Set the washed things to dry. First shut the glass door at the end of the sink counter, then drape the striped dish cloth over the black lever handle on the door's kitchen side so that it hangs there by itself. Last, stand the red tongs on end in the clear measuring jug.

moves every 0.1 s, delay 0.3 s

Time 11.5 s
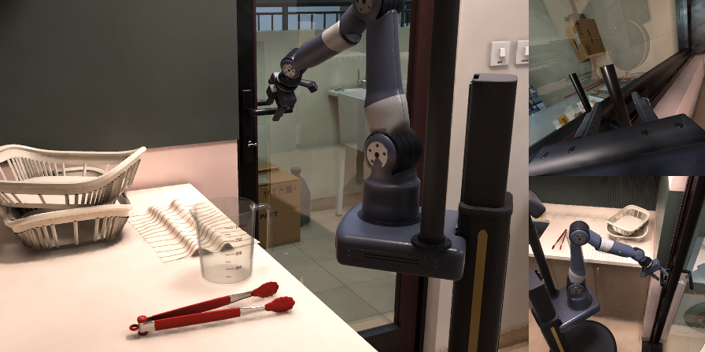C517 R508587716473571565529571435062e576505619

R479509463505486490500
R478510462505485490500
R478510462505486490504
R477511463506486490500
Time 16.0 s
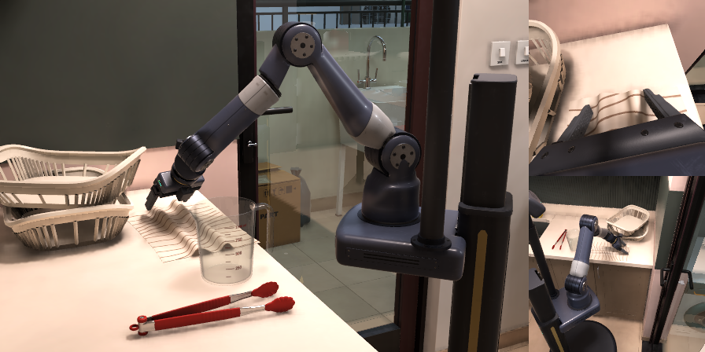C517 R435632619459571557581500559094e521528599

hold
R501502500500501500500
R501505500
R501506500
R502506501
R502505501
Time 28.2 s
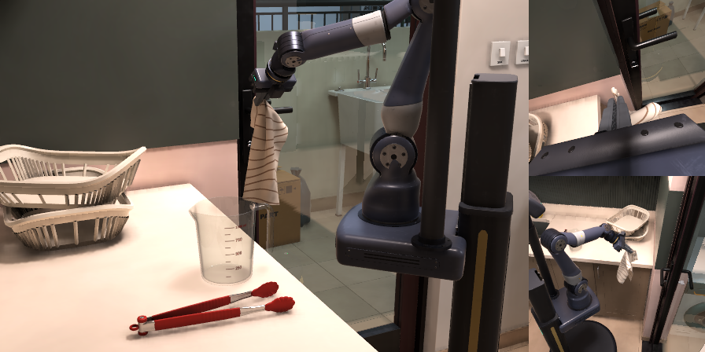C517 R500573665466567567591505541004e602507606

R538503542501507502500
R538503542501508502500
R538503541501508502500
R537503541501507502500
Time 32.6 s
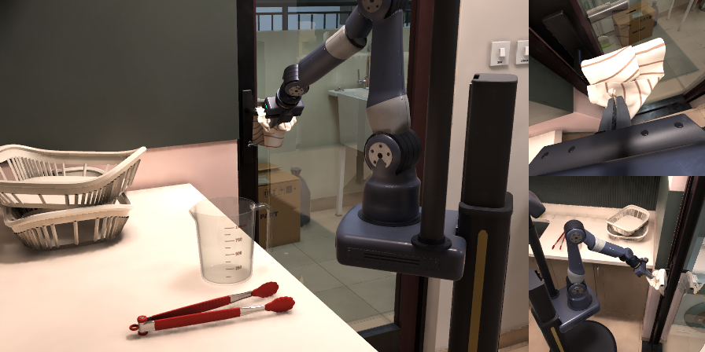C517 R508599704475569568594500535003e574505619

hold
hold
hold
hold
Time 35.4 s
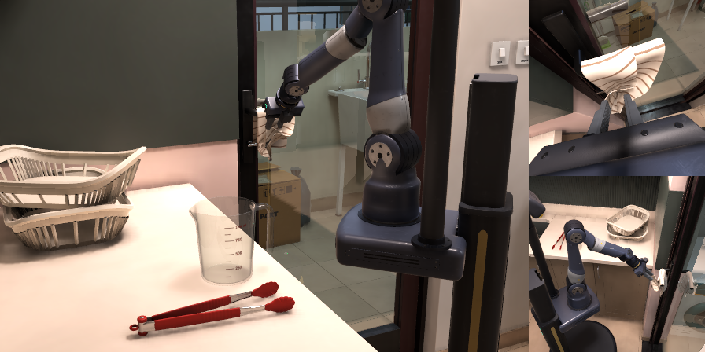C517 R508599704475569568594500535036e574505619

R507498489
R512495478500500500514
R514493470500499500500
R514493466499498500506
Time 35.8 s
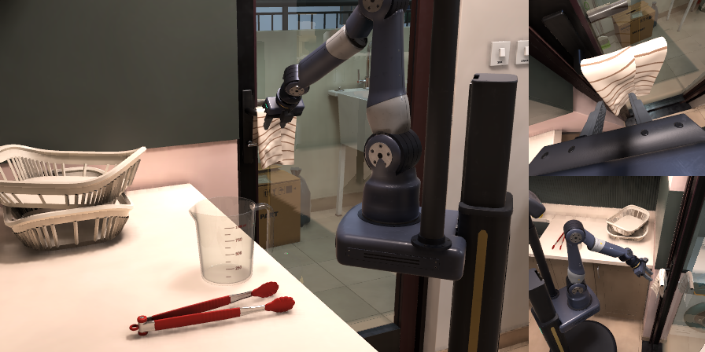C517 R509598702475569568594499535047e576505618

R511493461499495500500
R507493456499492500503
R502493453499489500500
R499493449499486500503
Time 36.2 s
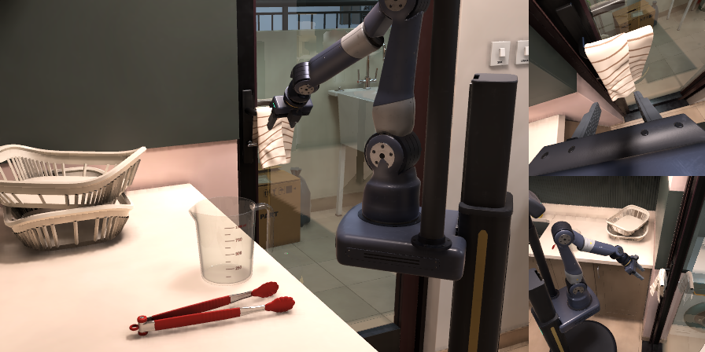C517 R513595686473569567592499538062e589505607

R498492447499485500500
R498492448499485500500
R498493447499485500500
R498493446499485500505
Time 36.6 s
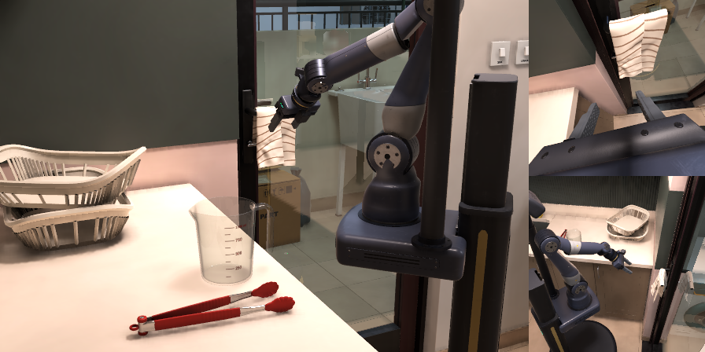C517 R512591660459570559582499557068e607508602

R497492447499485500500
R497493447499485500503
R497494446499484500500
R497494445499484500503
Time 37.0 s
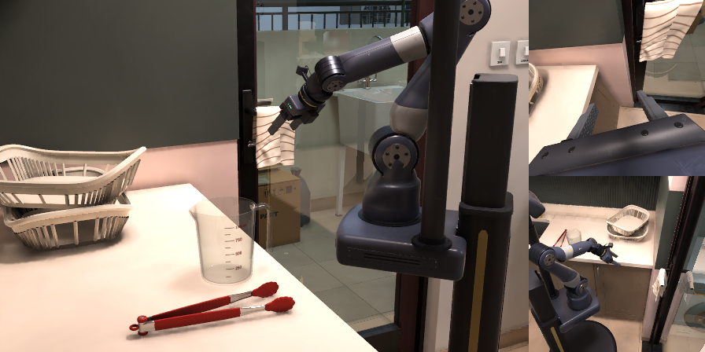C517 R511588639449570550569499572073e622513613

R497496445499485499500
R498497444499486499503
R498498443499486500500
R498500444499485500500
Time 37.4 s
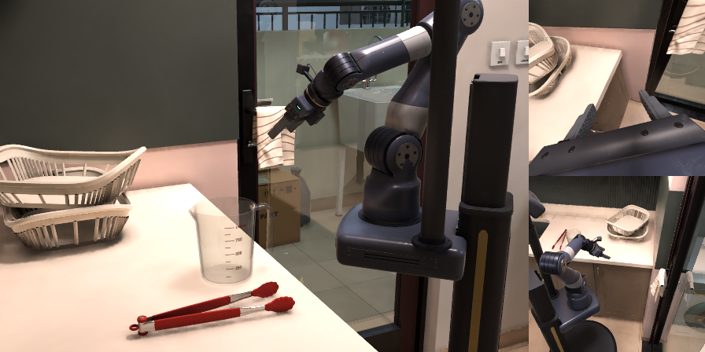C517 R508585612439570536549499587082e618514630

R498501443499485500500
R499502443499486500500
R499504443499486500500
R499505443499486500500
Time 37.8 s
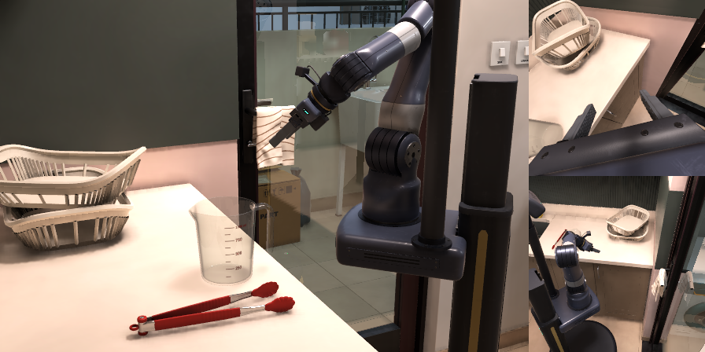C517 R507585591433570523532499595082e603510635

R500506444499487499500
R500507443499487499500
R499509443499486500500
R499510444500487501500
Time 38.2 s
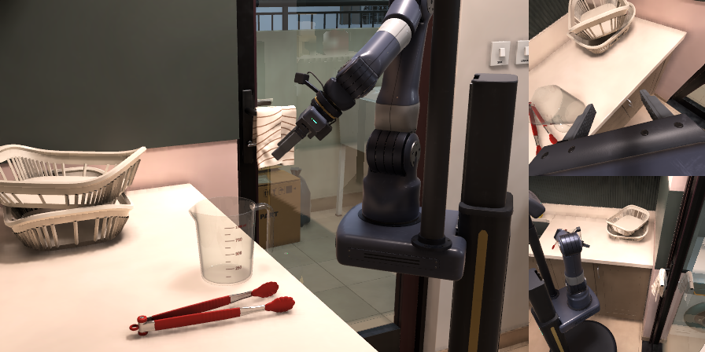C517 R506587563430571508511500599082e590506626

R500511445500488500500
R500512444499487500500
R500512445499487500500
R501512445500487500500
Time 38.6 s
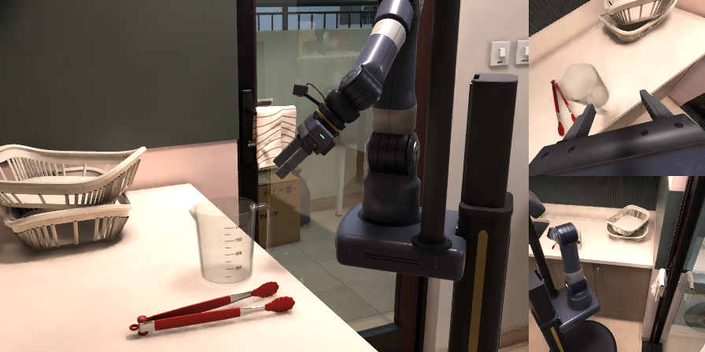C517 R504592539430571495492500600082e581504610

R501512445500487500500
R500512446499488500500
R500511447499488500500
R501510452499489501500
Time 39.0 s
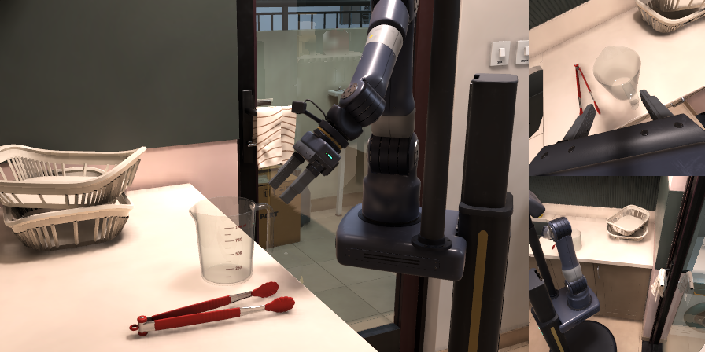C517 R504597515432571482474499597082e574506594

R501509463499491501500
R501506474500494500500
R501503487500497500500
hold
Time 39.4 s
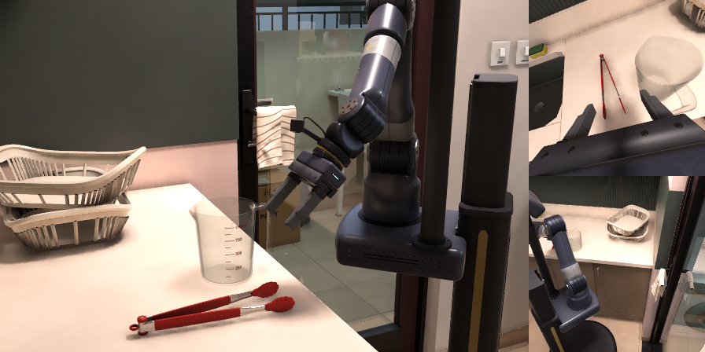C517 R503601497435571473461500592082e570510581

hold
hold
R497509496
R491519492500500500496
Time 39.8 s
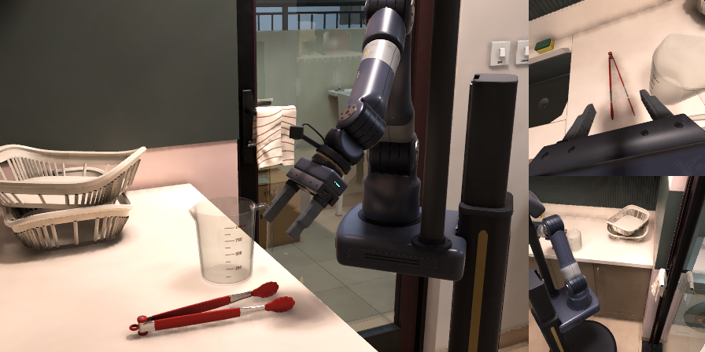C517 R503602494436571471459500591082e569511579

R486528489
R484532487499499500496
R482535485
R482535486
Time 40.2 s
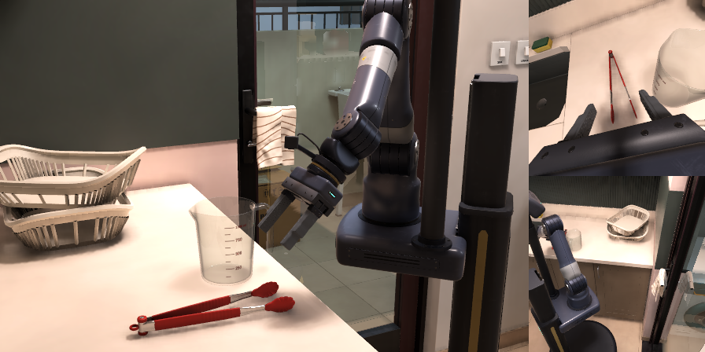C517 R498611490436571471459500591076e566515572

R485531488
R488525491500500500496
R490522494
R491520496
